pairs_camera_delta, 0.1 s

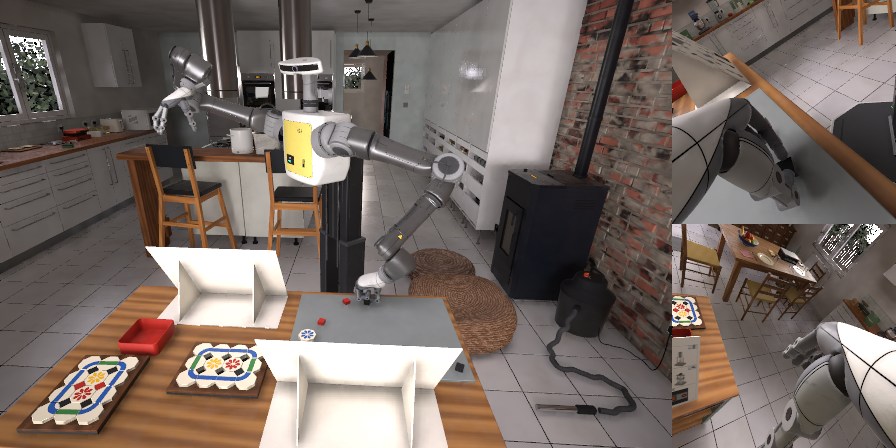R -573 -343 1299, -1 93 37, -80 22 -56, 104, tips 9 -10 133, 25 112 135, 7 113 135, -11 113 131. L 115 276 1298, 1 85 53, 96 14 -24, 5, tips 17 -35 123, 19 -66 124, 7 -47 78, -11 -44 69. Base. Camera 1609, 1 -93 -37

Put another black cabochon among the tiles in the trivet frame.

R: position x=+0 y=+0 z=+0 | L: position x=-1 y=-8 z=-3 grip=-5 thumb thumb_x=+1 thumb_y=-11 thumb_z=-4 index index_x=+2 index_y=+10 index_z=-5 middle middle_x=+0 middle_y=+0 middle_z=-3 ring ring_x=+0 ring_y=+0 ring_z=-3 | base forward=+0 left=+0 turn_left=+0.0
